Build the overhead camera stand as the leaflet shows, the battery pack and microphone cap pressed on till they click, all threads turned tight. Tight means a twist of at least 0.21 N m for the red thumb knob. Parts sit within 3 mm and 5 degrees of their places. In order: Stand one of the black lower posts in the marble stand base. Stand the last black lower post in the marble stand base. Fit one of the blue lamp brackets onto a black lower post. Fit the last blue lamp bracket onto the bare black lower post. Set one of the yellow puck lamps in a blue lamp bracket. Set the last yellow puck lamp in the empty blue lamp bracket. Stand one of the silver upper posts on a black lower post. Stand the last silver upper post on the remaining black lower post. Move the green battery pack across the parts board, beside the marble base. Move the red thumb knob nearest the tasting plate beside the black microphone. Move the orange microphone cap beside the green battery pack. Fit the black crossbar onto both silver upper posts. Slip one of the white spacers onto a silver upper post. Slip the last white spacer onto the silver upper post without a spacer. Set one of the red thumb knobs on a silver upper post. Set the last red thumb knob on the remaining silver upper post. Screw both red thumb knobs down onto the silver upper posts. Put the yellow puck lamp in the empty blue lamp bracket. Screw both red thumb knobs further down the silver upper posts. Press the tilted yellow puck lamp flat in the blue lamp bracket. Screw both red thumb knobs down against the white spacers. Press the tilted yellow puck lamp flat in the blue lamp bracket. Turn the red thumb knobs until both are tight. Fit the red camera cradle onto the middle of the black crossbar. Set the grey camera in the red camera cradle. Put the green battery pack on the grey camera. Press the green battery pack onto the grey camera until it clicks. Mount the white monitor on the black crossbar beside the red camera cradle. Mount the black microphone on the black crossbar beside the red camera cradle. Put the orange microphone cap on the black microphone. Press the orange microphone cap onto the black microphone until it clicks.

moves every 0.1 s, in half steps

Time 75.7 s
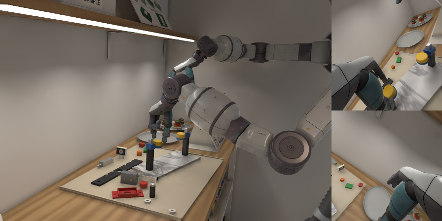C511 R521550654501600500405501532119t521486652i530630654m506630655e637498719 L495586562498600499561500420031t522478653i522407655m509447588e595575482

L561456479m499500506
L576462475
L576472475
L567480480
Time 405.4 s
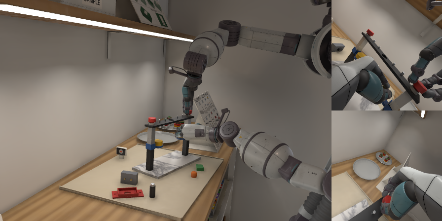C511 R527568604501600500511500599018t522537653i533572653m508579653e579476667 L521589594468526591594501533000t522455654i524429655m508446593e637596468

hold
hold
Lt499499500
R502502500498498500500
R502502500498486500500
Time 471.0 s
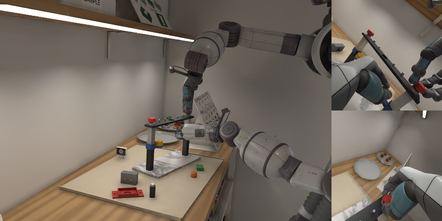C511 R527568604500600500510500599020t519538652i534575653m509581654e579477669 L521589594468526591594501533000t521455653i524429655m508446593e637596468

hold
Lt499499500
R502502500
Rt501524492i499495499
R502502500500498500500 Lt499499499
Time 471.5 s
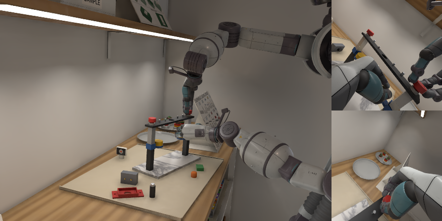C511 R527568604500600500512500599018t524538653i533573653m509580653e579478668 L521589594468526591594501533000t521454654i524429655m508446593e637596468

R502504500500484500500
R502504500500472500500t501518494i499496499m499491497
R504504501498478500500t500506498i500498499m500497499
Rt499499500i500500499m501500500
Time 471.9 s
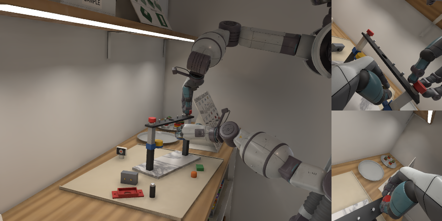C511 R527568604500600500498500600018t526538653i534574653m508579653e579477669 L521589595468526591594501533000t521454653i524429655m508446593e637596468

Rt498499500m501501500
Rt498499500i500501500m500502500
hold
Rt499498500i500503501m500504500
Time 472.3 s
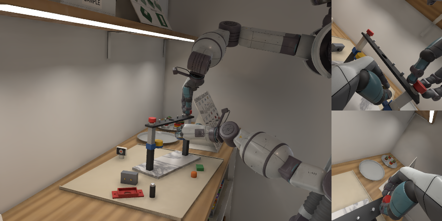C511 R527568604501600500498500600022t525536653i534575653m509582653e580477670 L521589595468526591594501533000t521454653i524429655m508446593e637596468

Rt498493500i500510501m500507501
Rt497491500i499513501
Rt497494500m500503501 Lt500499500
Rt498498500i500504501
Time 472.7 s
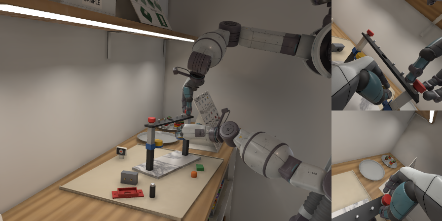C511 R527568604501600500497500600040t522528653i533589654m509588654e580477670 L521589595468526591594501533000t521454653i524429655m508446593e637596468

hold
R498500500500498500500i500499500
R498500500500486500500i500499500e502488500
R500500500500472500500
R502494500500466500500
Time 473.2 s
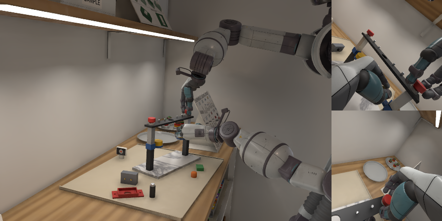C511 R527568604501600500484500599040t521528653i534588655m509588654e580475671 L521589594468526591594501533000t521453653i524429655m508446593e637596468

R502488500500466500500t500501500i500499500m500498500 Lt500501501
R500490500500466500500t500505500i500495500m500495500
R500496500500468500500t500508500i500492500m500492500 Lt500501500
R500500500500480500500t500510500i500490500m500495500e508488512
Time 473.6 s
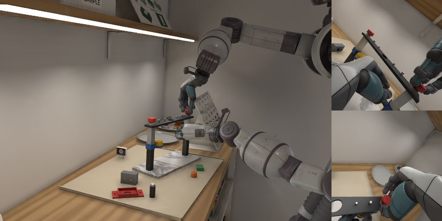C511 R527567604501600500462500592027t522534653i534581655m509582655e582472675 L521589595468526591594501533000t522454653i524429655m508446593e637596468

Rt500505500i500495500m500495500
R498502500500514502500t500498500i500500499m500499500
R500506500500530500500t501508497i499496498m500494497
R500504500500536500500t502520494i499491497m500490496
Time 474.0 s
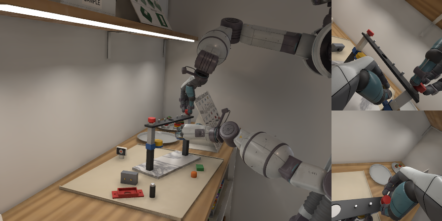C511 R527567604501600500473500596023t521535653i533578654m509580654e582472674 L521589595468526591594501533000t522454653i524429655m508446593e637596468

R498504500500534500500t503527492i498488497m499488495e489512480
R500504500500532500500t502519495i499492498m499491497
R500504500500530500500t504520494i498492498m499489496
R502504500500528498500t506522493i498491497m500488495
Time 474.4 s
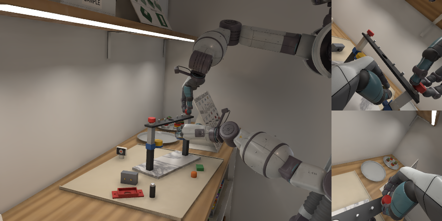C511 R527567604500600500495500600021t518537652i534576654m509580654e580475670 L521589594468526591594501533000t522454653i524429655m508446593e637596468

R500506502500524498500t508525492i498490497m500486495
R500506502500522498500
R502506500500520498500
R502506500500514500500t510525492m498486494
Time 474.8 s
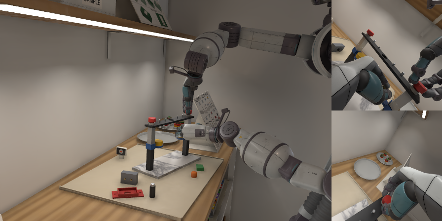C511 R527568604501600500510500599020t519537652i534574653m510580654e579478668 L521589594468526591594501533000t522454653i524429655m508446593e637596468

hold
hold
hold
R502504500500484500500t501524492i499494498
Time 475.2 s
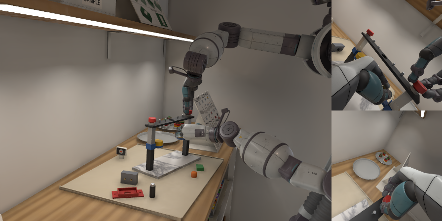C511 R527568604500600500510500599017t524538652i533572653m508579653e579478668 L521589595468526591594501533000t522455653i524429655m508446593e637596468

R502504500500472500500t501518495i499496499m500490497e504484509
R502504500498478500500t500506498i500499499m500497499 Lt499499500
Rt499499500i500500499m500501500
R502504500t498499500i499500500
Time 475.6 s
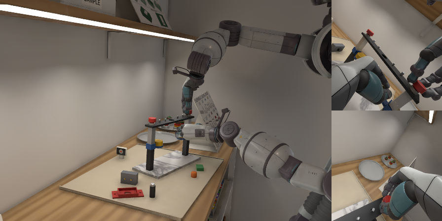C511 R527568604501600500498500600020t526536653i533574652m508580653e579476669 L521589595468526591594501533000t521454653i524429655m508446593e637596468

Rt498499500i500501500m500501500
Rt499499500m500501500
Rt499497500i500503500m500503500 Lt499500500
Rt498493500i500510501m500507500
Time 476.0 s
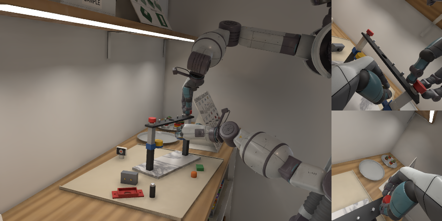C511 R527568604501600500498500600025t525534653i533577653m508582653e579476670 L521589595468526591594501533000t521454653i524429655m508446593e637596468

Rt497492501i500513502m501506501
Rt497496501
R500500500500498500500t498499500i500504501
R500500500500486500500m500501500
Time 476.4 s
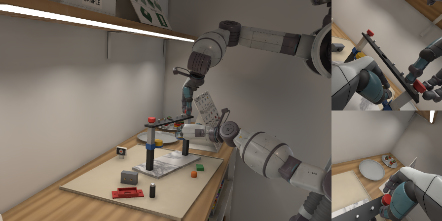C511 R527568604501600500496500600038t522529653i533588655m509587654e580476670 L521589595468526591594501533000t521454653i524429655m508446593e637596468

R500498500500472500500
R500494500500466500500
R500488500500464500500t500501500i500498500m500499500
R500490500500466500500t500505500i500494500m500495500e513476519
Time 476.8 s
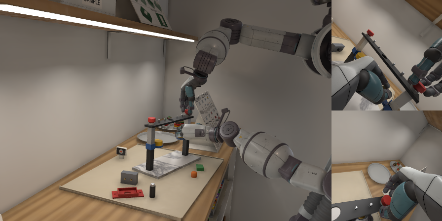C511 R527567604501600500472500596037t522529653i533587655m509587654e581473673 L521589595468526591594501533000t521454653i524429655m508446593e637596468

R500496500500468502500t500508500i500491500m500492500
R500500500500480502500t500510500i500494500m500490500
R500502500500494500500t500503500i500494500m500495500 Lt501500500
R498502500500514500500t500502499i500498499m500499499
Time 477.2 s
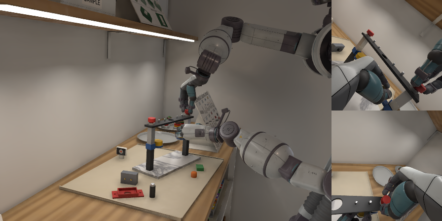C511 R527567604501600500462500592024t522535654i534579655m509580655e583471675 L521589595468526591594501533000t521454653i524429655m508446593e637596468

R498504500500530500500t501513496i499493498m500495497
R500506500500536500500t502524492i498490496m500490495
R500504500500534500500t503526491i498489496m499488495e489514480
R500504500500532498500t504526492i498488497m499486495
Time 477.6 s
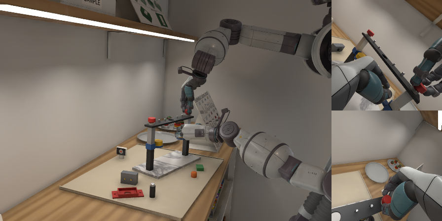C511 R527567604500600500485500599021t519537652i533576654m509581654e581474672 L521589594468526591594501533000t522454653i524429655m508446593e637596468

R500504502500530498500t506525492i499489497
R502506502500528500500
R502506500500526500500t509525492
R500506500500522500500
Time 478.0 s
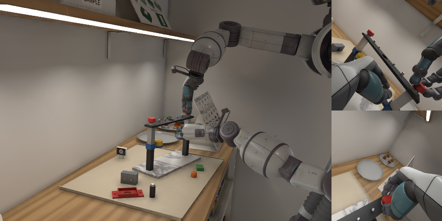C511 R527567604500600500504500600020t517538652i535575654m509581654e579477669 L521589594468526591594501533000t522454653i524429655m508446593e637596468

R500506500500520498500
R502506502500514498500t511525492i497491497
R502506502
Re498496498 Lt499500500
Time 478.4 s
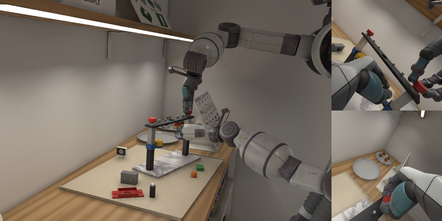C511 R527568604501600500512500599017t525538652i533572653m509579654e579479668 L521589594468526591594501533000t522454653i524429655m508446593e637596468

Rt502524492i499495499
hold
Rt500518494i499497499m500490496
Rt500506498i499499499m500496499
Rt500499500i500500499m499500500 Lt499500500
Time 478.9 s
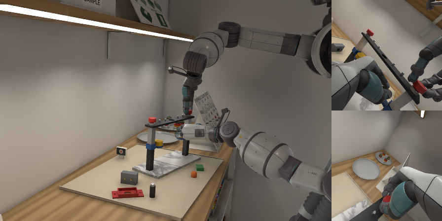C511 R527568604501600500512500599018t526537653i533573653m509579654e579478668 L521589594468526591594501533000t522454653i524429655m508446593e637596468

Rm500501500
Ri500501500
Rt500500499m500501500
Rt500498500i500503501m500503500 Lt498501500
Rt498493500i500511501m500508500
Rt497489500i500517501m500509500
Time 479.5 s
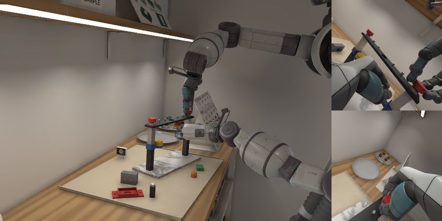C511 R527568604501600500512500599027t526533653i534578653m509584654e579478668 L521589595468526591594501533000t521454653i524429655m508446593e637596468

Rt496492500i500514501
Rt497496501i500506501
Lt500500499
hold
hold
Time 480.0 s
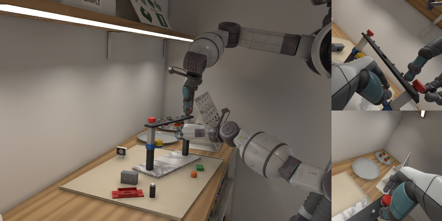C511 R527568604501600500512500599045t522525654i534590655m508590654e579478668 L521589595468526591594501533000t521455653i524429655m508446593e637596468

hold
R502500500500484500500t500502499i500499500m501499500
R504500499502466502500i500498500m501498500
R504500501502438502500t500501500 Lt500500501
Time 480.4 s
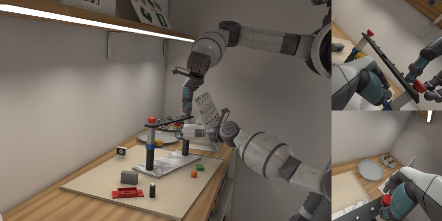C511 R527568604500600501495499600041t522527653i533589655m509589654e579477669 L521589594468526591594501533000t521455653i524429655m508446593e637596468

R502500500500412500500e525462543
R502498502500400500500
R502494502498398502500e542460569
R502496500498398500500
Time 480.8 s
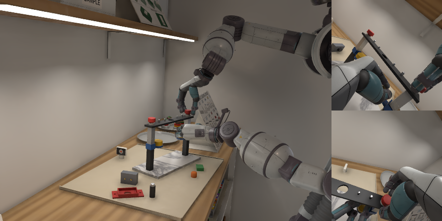C511 R527568604501600501430500572041t522527653i533588655m509588654e586469680 L521589594468526591594501533000t521454653i524429655m508446593e637596468

R500494500498402500500e552476581
R500496500498424502500
R500496502498450502500
R500498500498474502500
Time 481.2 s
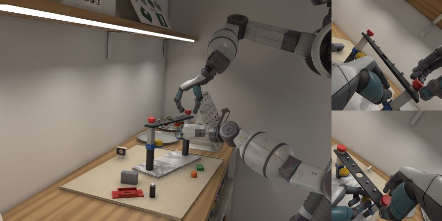C511 R527567605501600501405500530041t522527653i533588655m509588654e594466693 L521589595468526591594501533000t521454653i524429655m508446593e637596468

hold
hold
hold
R500502502
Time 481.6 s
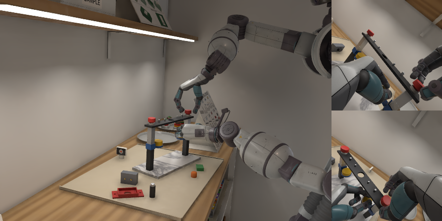C511 R527567604500600501404500529041t522527653i533588655m509588654e595466695 L521589594468526591594501533000t521454653i524429655m508446593e637596468

Rt500502500i500499500m500499500e502494500
Rt500505500i500495500m500496500
Rt500508500i500492500m500492500
Rt500510500i500490500m500490501
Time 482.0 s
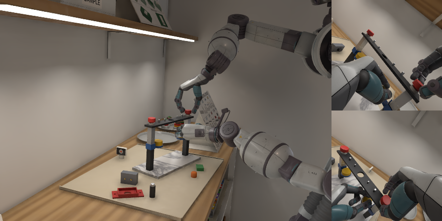C511 R527567605500600500404500529029t522533653i534582655m509583654e595465694 L521589595468526591594501533000t522454653i524429655m508446593e637596468

Rt500503499i500499500m499499500
Rt500510497i499497498m499497498
Rt502520494i499492497m499493496
Rt502525492i499488496m500489495
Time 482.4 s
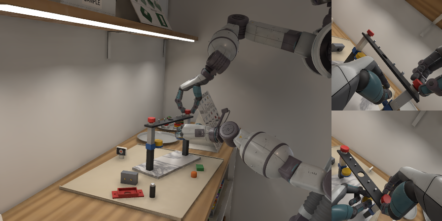C511 R527567605500600500404500529022t522538652i533580654m509581653e595465694 L521589595468526591594501533000t522454653i524429655m508446593e637596468

R500500500500502500500m500489496
R500500500500514500500i498487497m500488496
R500502500500528500500t502523493m499488496
R500502498500534500500
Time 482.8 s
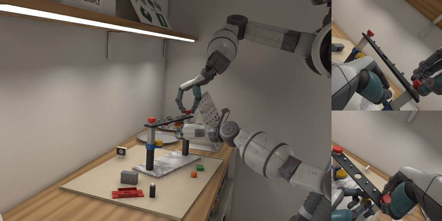C511 R527567605500600500409500541021t520538652i534578654m509581654e594466693 L521589595468526591594501533000t522454653i524429655m508446593e637596468

R500504498500536498500t504523492e477502467
R500504502500534498500
R500504502502530500500
R500506502502526500500t508523493m500487495
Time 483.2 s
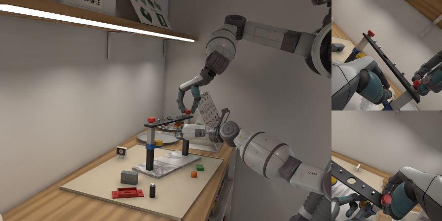C511 R527568604500600500421500561020t516539652i534577654m508581654e590467687 L521589594468526591594501533000t522455654i524429655m508446593e637596468

R500506502500524500500
R502506502500524498500t511523493
R502506502500522498500e489502480
Lt499499499
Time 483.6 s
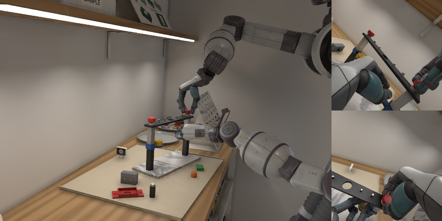C511 R527568604500600500430500572020t516538652i534576653m509581654e587469683 L521589594468526591594501533000t522455654i524429655m508446593e637596468

Rt512524492i497492497
hold
R501504504 Lt499500500
Rt513524492i498491497
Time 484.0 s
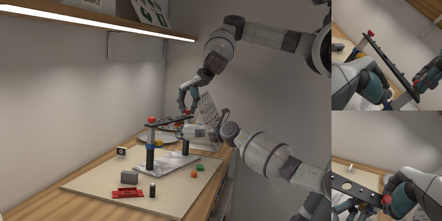C511 R527568604500600500430500572020t516538652i534576653m509581654e587468683 L521589594468526591594501533000t522454653i524429655m508446593e637596468

R501506504500488500500
R501508504500474500500t510518495i498493498m499490496
R501506504500480500500t503506499i499498500m500497499
R502506502t498500500i499500500m500501500 Lt499501501
